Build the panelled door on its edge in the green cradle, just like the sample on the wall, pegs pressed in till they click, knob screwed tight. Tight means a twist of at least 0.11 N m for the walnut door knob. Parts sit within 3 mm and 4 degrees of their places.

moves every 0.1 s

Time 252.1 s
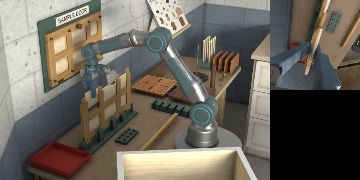C525 R445753761501600499588499453013e530661730

R501525499
R501519500
R502513500
R502508500
hold
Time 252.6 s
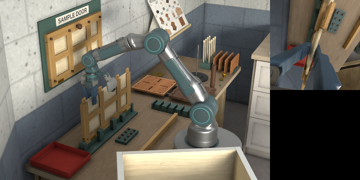C525 R445761761501600500588499453013e527663731

R501500500
hold
hold
R501499500500500500510
hold
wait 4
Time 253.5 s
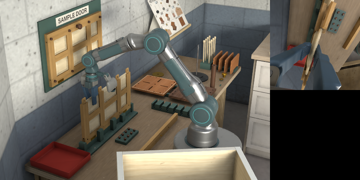C525 R445761762501600499588499453013e527663731

hold
hold
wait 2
R502492499
R503483498
R503470499
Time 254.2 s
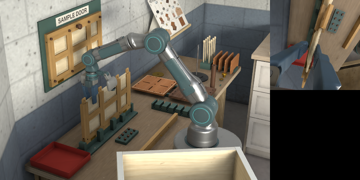C525 R445759761501600499588499453023e528662731

R504461497500500500513
R515463486
R529472471
R539482459
R541492453
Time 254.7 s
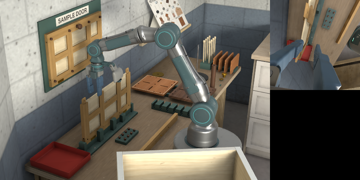C525 R455743750501600500588499453036e542653723

R536506450
R531518450
R522532453
R512542458
R500550468
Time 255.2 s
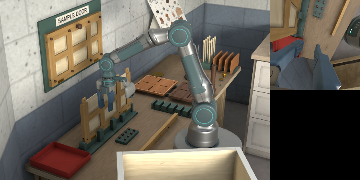C525 R468755726501600500588499453036e552648714

R492552477
R490543487
R492528493
R497513497
R500503499500500501500
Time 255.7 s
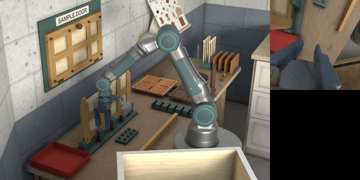C525 R464775718501600500588499453036e539653713

R501499500
hold
hold
B500496500
B500487500
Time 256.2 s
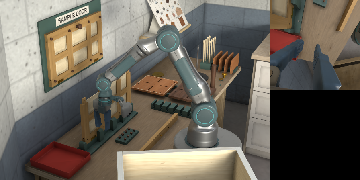C525 R464775718501600500588499453036e540653713

B499476500
B499467501
B498458501
B498450501
B498443501
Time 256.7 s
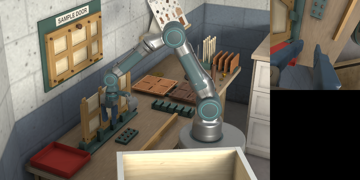C525 R473775735501600500588499453036e549653730

B498438501
B498434501
B497431501
B497429501
B497429500
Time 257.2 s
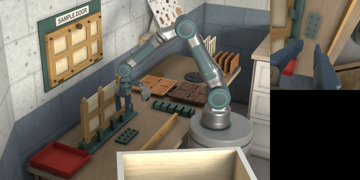C525 R490775765501600500589499454036e565653760

B498430500
B498433501
B498438501
B498444501
B498450501
